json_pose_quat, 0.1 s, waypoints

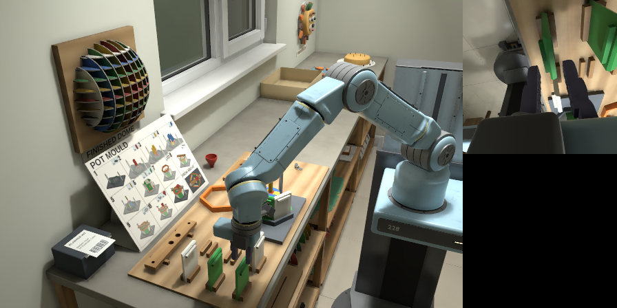R 549 -356 129, 0 0 -100, -1 -100 0, 25. Base. Camera 1232 -65 784, -80 -38 -45, -42 91 -2
{"arm": {"position": [0.549, -0.356, 0.129], "rotation": [0.000, 1.000, -0.005, 0.001], "gripper": 0.025}, "base": [0.000, 0.000, 0.000]}

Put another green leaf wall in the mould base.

{"arm": {"position": [0.548, -0.356, 0.124], "rotation": [-0.001, 1.000, -0.010, -0.001]}}
